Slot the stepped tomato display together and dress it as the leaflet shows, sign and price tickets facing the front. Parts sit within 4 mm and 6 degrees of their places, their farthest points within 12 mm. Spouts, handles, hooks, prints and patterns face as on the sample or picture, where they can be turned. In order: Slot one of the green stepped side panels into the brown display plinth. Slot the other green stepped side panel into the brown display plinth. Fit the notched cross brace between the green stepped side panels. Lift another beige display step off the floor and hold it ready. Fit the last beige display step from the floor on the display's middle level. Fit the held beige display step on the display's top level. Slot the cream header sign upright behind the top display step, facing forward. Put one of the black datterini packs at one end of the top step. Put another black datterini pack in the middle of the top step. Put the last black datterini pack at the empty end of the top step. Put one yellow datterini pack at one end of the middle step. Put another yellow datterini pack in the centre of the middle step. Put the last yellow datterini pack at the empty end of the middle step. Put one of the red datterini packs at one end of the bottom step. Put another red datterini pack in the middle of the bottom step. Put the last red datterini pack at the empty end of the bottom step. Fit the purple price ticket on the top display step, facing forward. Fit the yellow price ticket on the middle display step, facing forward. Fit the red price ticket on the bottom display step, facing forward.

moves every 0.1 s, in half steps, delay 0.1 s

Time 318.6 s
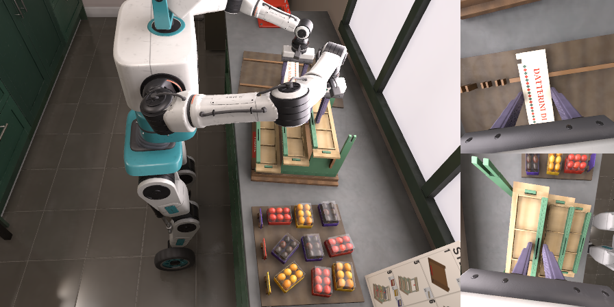C552 R581707446500600500400500505028e541629383 L581745541500600500401500512069e510662562

L500500500500500500490
L500500500500500500490
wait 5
L500492500
L500484500
R500496500 L498468496498496500500
R498490500 L494454490496492504500
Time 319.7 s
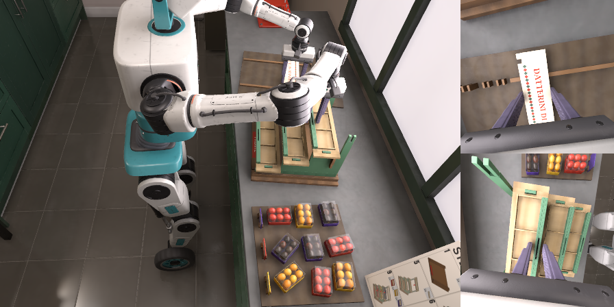C552 R581707446500600500400500505028e541629383 L580743540500600500401500512068e510660562

R494476502502506502500 L486446480492484508500
R486466506504512504500 L480446468486476512500e504474502
R474458514506522508500e492476496 L473450456482468518500e504480498
R462456522508532510500 L469456450480462520500
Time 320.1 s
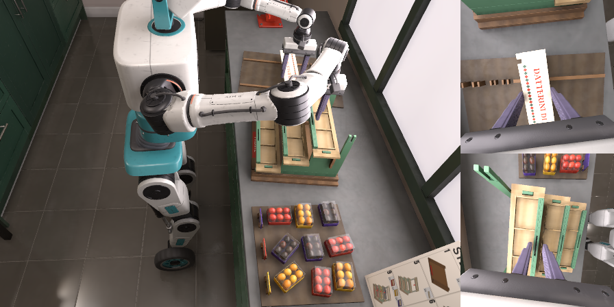C552 R579701447498600502401498512028e540625382 L577731535493599492400493497068e510656563

R452462527512542512500 L467462446478460522500
R444470531514548516500 L465464444478460522500
R444474533514550516500 L467466444478460522500
R444476535514550516500 L469466446478458522500
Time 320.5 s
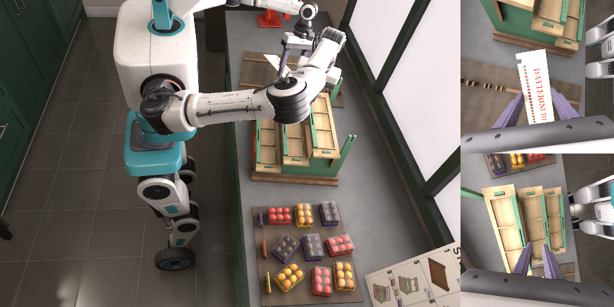C552 R568693454491599513411486543028e538622378 L570722523483594472408474469068e509656564

R444476535516550516500 L469468446478458522500
R444478533516550516500 L469468444478460520500
R446480533514550516500e484482472 L471468446478460520500e474506524
R446482535514550518500e484480476 L473468446478458522500e470506526
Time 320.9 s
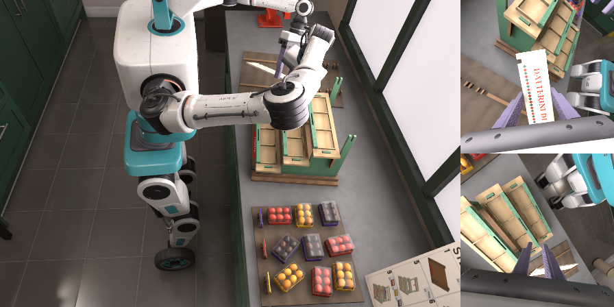C552 R555688461488595529436470570028e535619371 L563715511481585451427454449068e504658569

R446484535514550518500 L473470446476458522500e468512526
R448486531514550516500 L473472446476460522500e462510528
R454488529514546514500 L473472446478460522500
R462488524512538512500 L475472448478458522500
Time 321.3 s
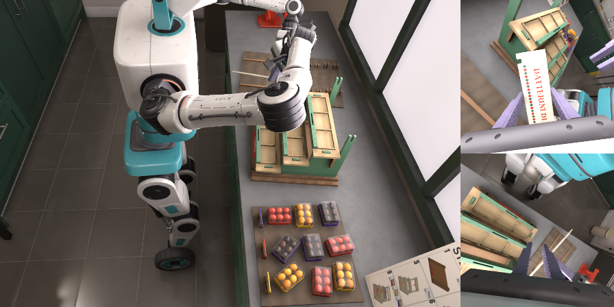C552 R544685468490590543470456585028e531614366 L557709499486572432455434439068e496660575

R474492516508526510500 L475472448478458520500
R484496510504516506500 L477474450478460520500
L479474452478462520500
R498500502 L480478458480464518500
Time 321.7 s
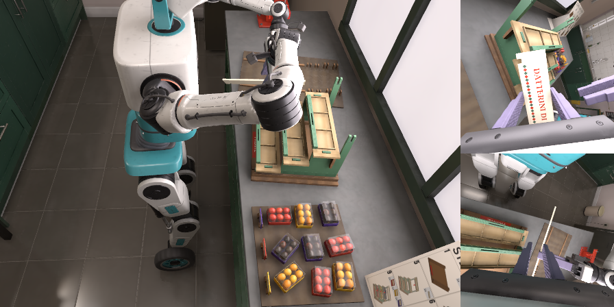C552 R539683472494587549488450586028e529612365 L552703487500559419487420442068e486662581

L484482466484472514500
L490488476488482510500
L496494488494490506500
L498498496498496504500
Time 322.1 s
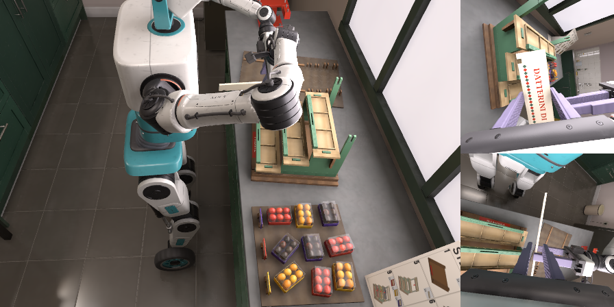C552 R539683472494587549488450586028e530612366 L549699480511550414505414450068e481662583

hold
hold
hold
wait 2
R498508502
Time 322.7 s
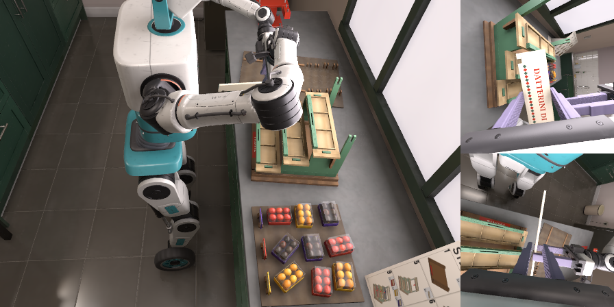C552 R539683472494587549488450586028e530612366 L549699480511550414507414450068e481662583

R498516506
R498526514
R498534518502500502500
R498538522
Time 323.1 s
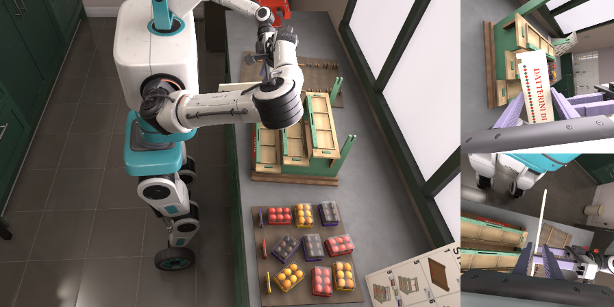C552 R538688474493587549488450586028e532613369 L549699480511550414507414450068e481662583

R496540522
R496538522
R496536520
R498526516
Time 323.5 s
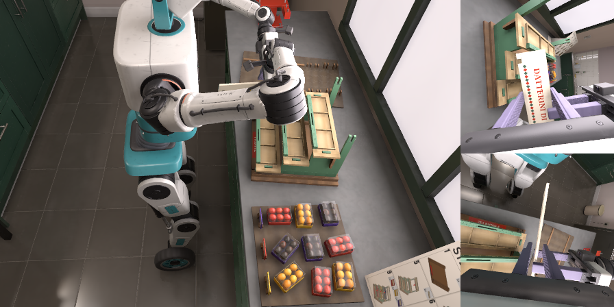C552 R538696479493586550489449586028e535616375 L549699480511550414507414450068e481662583

R500516510
R500508504
hold
hold
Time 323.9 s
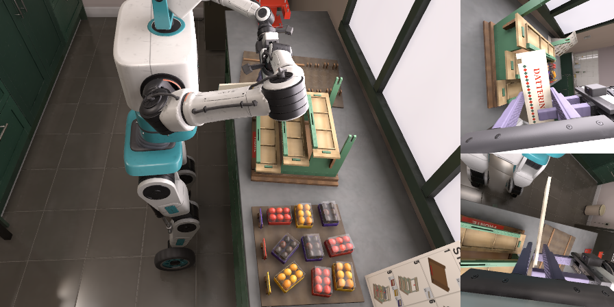C552 R537700481493586550489449585028e536616376 L549699480511550414507414450068e481662583

R500500500500500500472
hold
hold
hold
hold
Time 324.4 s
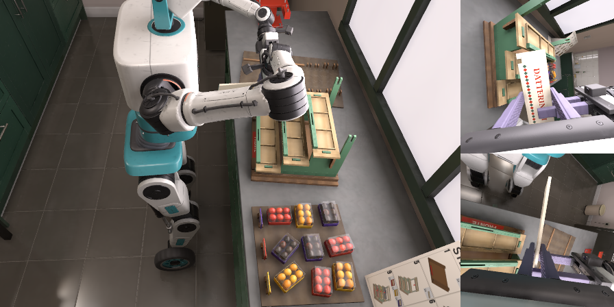C552 R537700481493586550489449585005e536616376 L549699480511550414507414450068e481662583

hold
hold
hold
L500500500500500500518
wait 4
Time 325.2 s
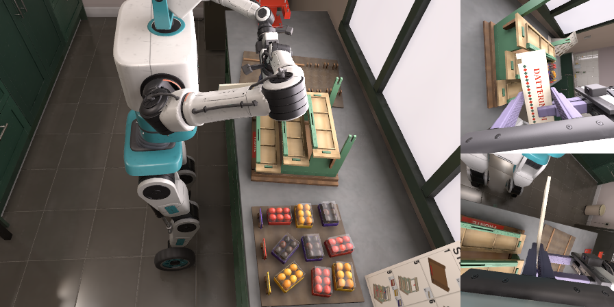C552 R537700481493586550489449585004e536616376 L549699480511550414507414450083e481662583

hold
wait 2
L500496508
L498490516
L494484530
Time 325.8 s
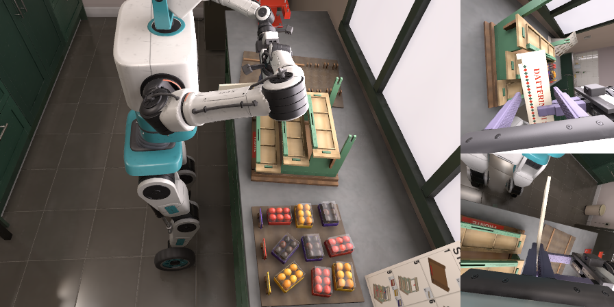C552 R537700481493586550489449585004e536616376 L549698482511550414507414450086e480662584

R500498500 L491480544504500500500
R502498498 L483478560512496504500
R508496496498496498500 L475480572520492506500
R522488488494488492500 L467488582532490510500
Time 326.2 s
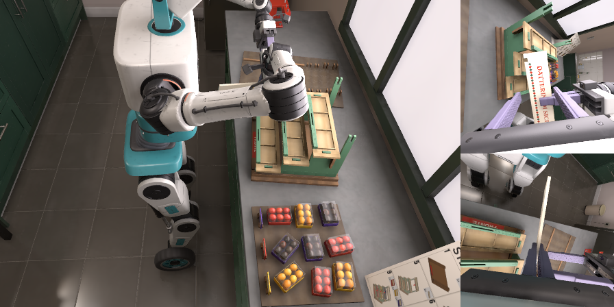C552 R538699480493587549487450586004e536617376 L545694495513558419510418443086e472656588

R538480480490478488500 L459496590540488514500
R558470465484466482500 L453502595546486515500
R573462455478458478500 L449506597550486517500
R583456451476452474500 L449510599550486517500
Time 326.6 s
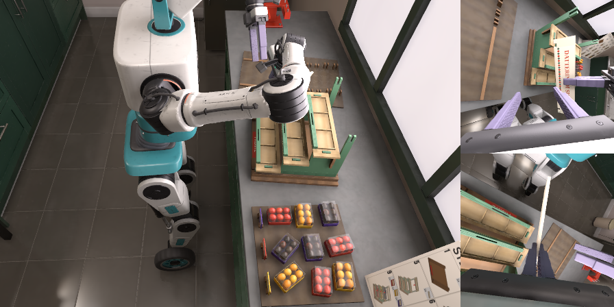C552 R550693473493593537461463584004e536617376 L535694515512583445525444421086e462649590

R587458451476448472500 L449512601550486515500
R591458449476448472500 L447514601550486515500
R593458449474448470500e496480530 L449516599548486517500
R593458449474448470500e494480530 L455514587542486516500
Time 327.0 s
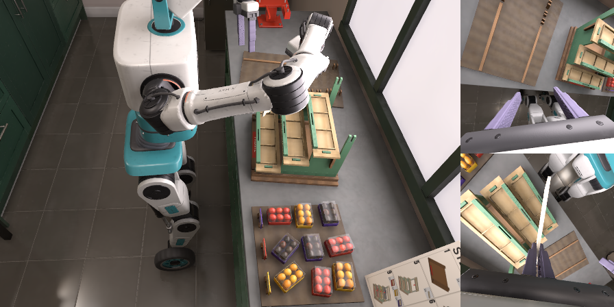C552 R570683462502598518425490565004e536614382 L523696537506598480540479411086e458647591

R595460449474446470500e496486526 L463512570536490512500e494492500
R597464449474446470500e498490522 L475510548524494508500
R597468451476448472500e498492516 L484506526514496506500
R585480457478452474500 L492504512
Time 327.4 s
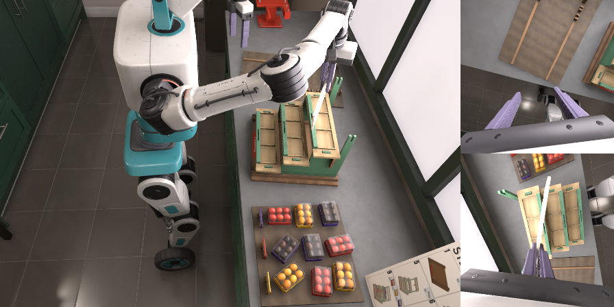C552 R591675450519598503406517530004e535612387 L517698549501600499546499411086e456646591

R572490465482460478500
R548498475486474484500 L500500500502500500500
R528502486492486492500
R512502496498494496500
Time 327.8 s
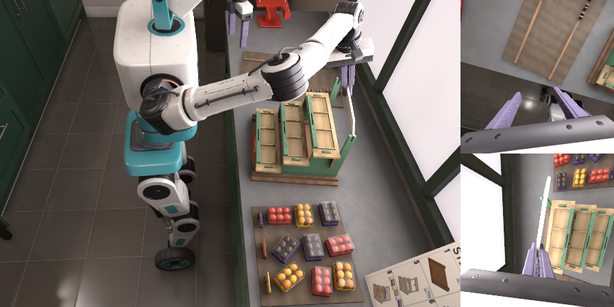C552 R603674445530595498405530506004e536613387 L517699549500600501546500411086e456646591

R502502500500498498500
hold
hold
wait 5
R500500502
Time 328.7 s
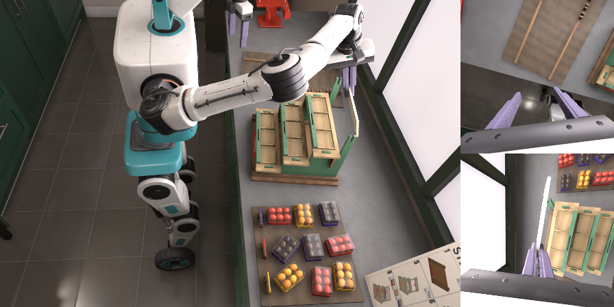C552 R603675445531595498405531505004e536613387 L517699549500600500546500411086e456646591

hold
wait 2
R500502500
R500504500502500500500
R500506498504500500500
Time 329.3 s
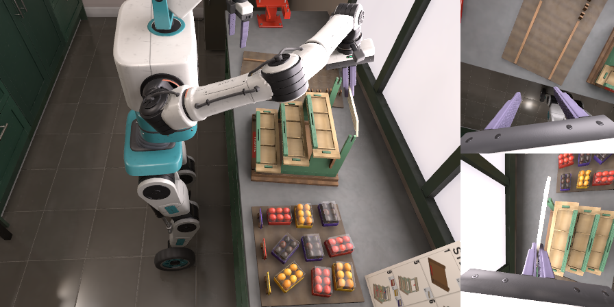C552 R603675445531595498405531505004e536613387 L517699549500600500546500411086e456646591

R500508498504500500500
R500510498504500500500
R500510500
R500510500
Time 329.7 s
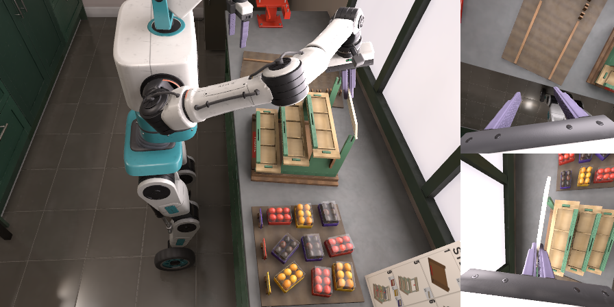C552 R603677444531595501405531506004e536614384 L517699549500600500546500411086e456646591

R500508500
R500504502
hold
R500504502
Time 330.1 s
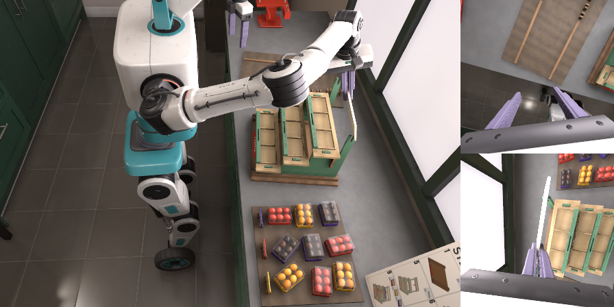C552 R603678445531595501405531506004e536615385 L517699549500600500546500411086e456646591

R500504504
R500506504500500500500
R500506502498500500500
R500510502
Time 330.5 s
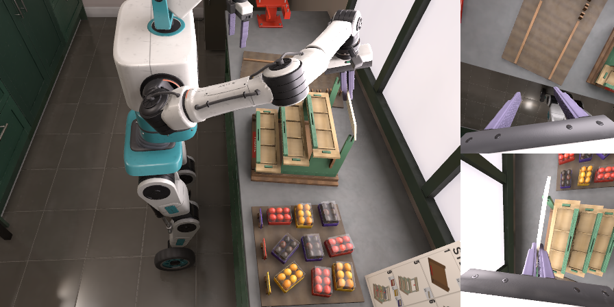C552 R603679445531595499405531506004e537615386 L517699549500600501546500411086e456646591

R500512502500500502500
R500514500
R500514500 L502500500
R500510498500500500500
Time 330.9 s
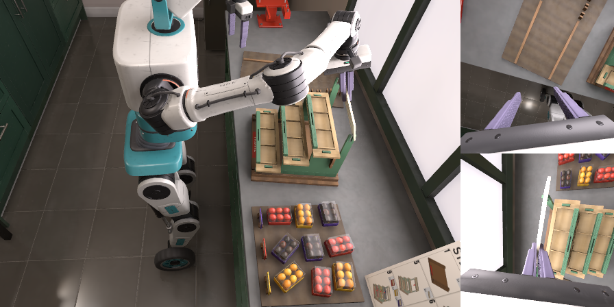C552 R603680445531595498405531505005e537615387 L517698549500600501546500411086e456646591

hold
hold
hold
hold
R500504500
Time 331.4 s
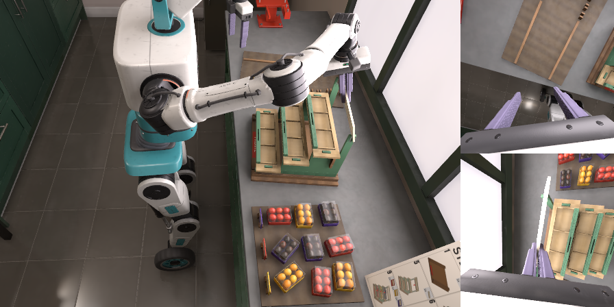C552 R603681445531595498405531505004e537616386 L517698549500600500546500411086e457646591

R498504500500498500500
R494504500500494500500
R494504500
R492502500
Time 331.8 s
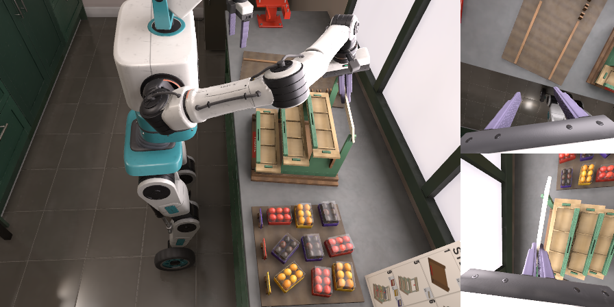C552 R603682445532595499405532505005e537616385 L517698549500600501546500411086e457646591

R492502500498500506500
R494502502498506510500
R494504502498508510500
R494504500498506512500
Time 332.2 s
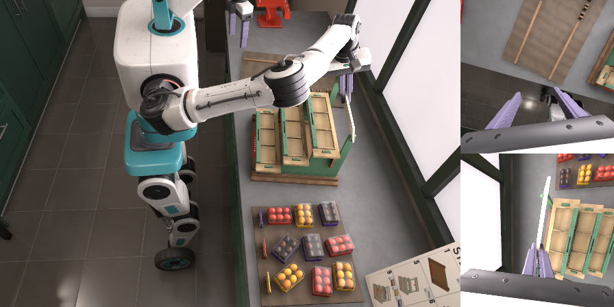C552 R603682446529596499404529506005e537616387 L517698549500600501546500411086e457646591

R496504498498504520500
R496504498498502528500
R498506500498500528500
R498508500498498526500
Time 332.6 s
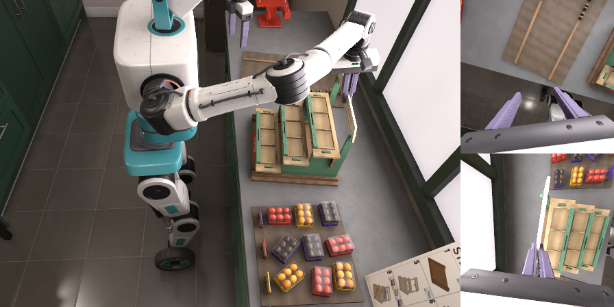C552 R603682445513599500401513506005e539621395 L517699549500600501546500411086e457646591

R498510500498498518500
R498512500
R498514498496500504500
R500516498
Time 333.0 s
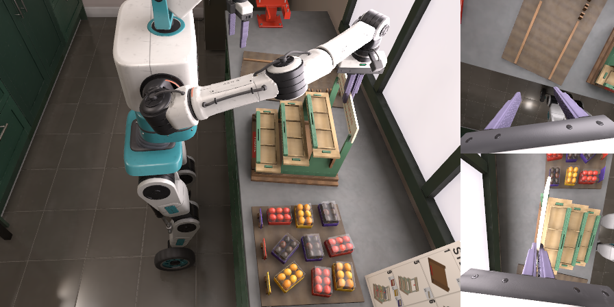C552 R604682445506600501400506506004e540623400 L517698549500600501546500411086e457646591

hold
hold
hold
hold
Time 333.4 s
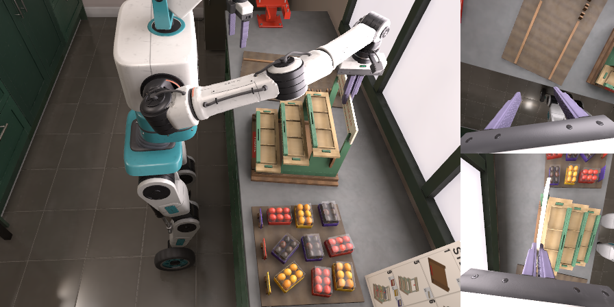C552 R604684446505600502400505506005e540624400 L517699549500600500546500411086e457646591

R500504496494500500500
hold
R500506494492500500500
R500506494490500502500
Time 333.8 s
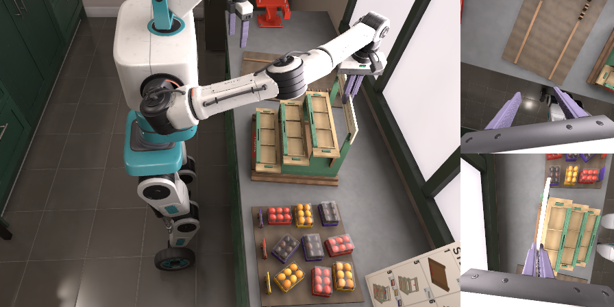C552 R604684446505600501400505506005e540624401 L517698549500600500546500411086e457646591

R500508494490500502500
R500508492490500500500
hold
hold
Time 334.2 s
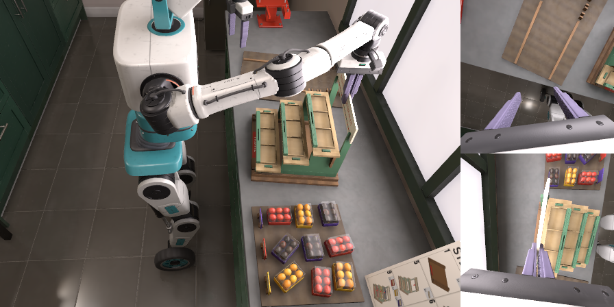C552 R604684446505600498400505505005e540625404 L517698549500600500546500411086e457646591

R500512492
R500520492496500502500
R500526492
R500528490
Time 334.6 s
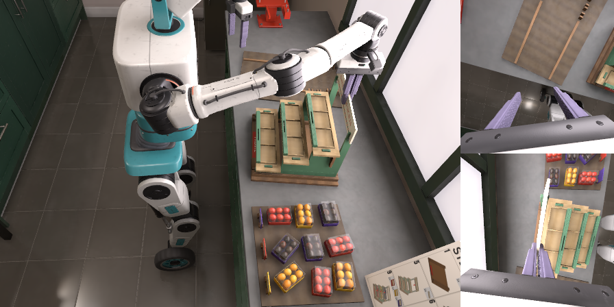C552 R604685447504600498400504505005e540626404 L517698549500600500546500411086e457646591

R500526488
hold
hold
R500526488496500502500
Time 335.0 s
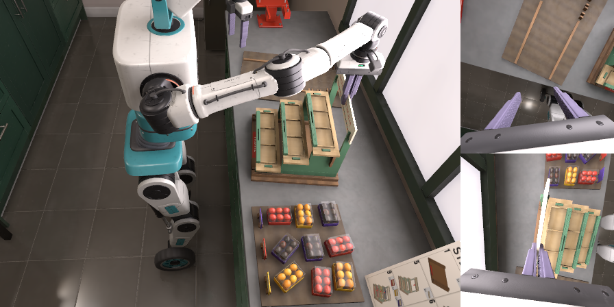C552 R604685447504600498400504505004e540626405 L517699550500600500546500411086e457646591

R500526488494500504500
R500528488
R500524488494500502500
hold
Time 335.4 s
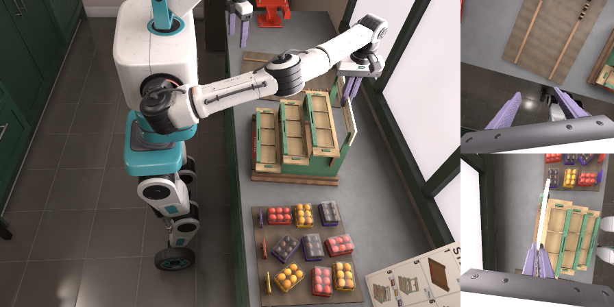C552 R604688446503600495400503505005e540627407 L517699549500600500546500411086e457646591

R500512498
R500512500 L500500500
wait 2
R500512498498500502500
R500510498
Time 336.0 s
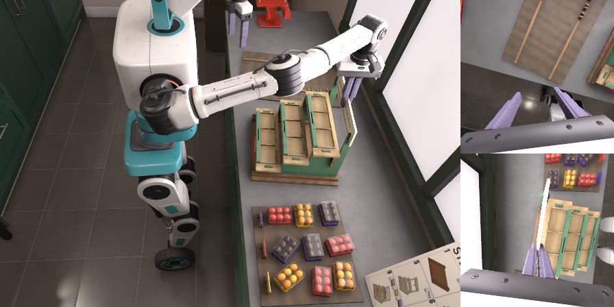C552 R604688446503600495400503505004e540628407 L517698549500600501546500411086e456646591

R500510496
R500508492
R500512490500500504500
R500516490
